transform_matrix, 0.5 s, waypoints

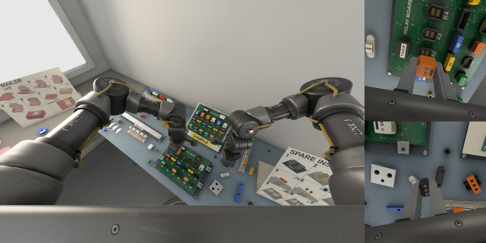R 355 -216 117, 0 0 -100, 96 -29 0, 14. L 426 22 93, -1 0 -100, -83 55 1, 27. Base. Head 0 52. Camera 126 -1 739, 62 0 -79, 0 -100 0
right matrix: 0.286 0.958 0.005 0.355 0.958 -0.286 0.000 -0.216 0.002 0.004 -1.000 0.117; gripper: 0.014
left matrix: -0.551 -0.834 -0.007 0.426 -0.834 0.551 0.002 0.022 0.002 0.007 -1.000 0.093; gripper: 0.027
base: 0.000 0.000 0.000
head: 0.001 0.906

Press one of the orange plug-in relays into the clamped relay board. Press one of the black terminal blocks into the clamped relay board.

right matrix: -0.663 0.748 0.002 0.320 0.748 0.663 0.000 -0.161 -0.001 0.002 -1.000 0.117; gripper: 0.000
left matrix: -0.556 -0.831 -0.002 0.426 -0.831 0.556 0.002 0.021 0.000 0.003 -1.000 0.086; gripper: 0.000
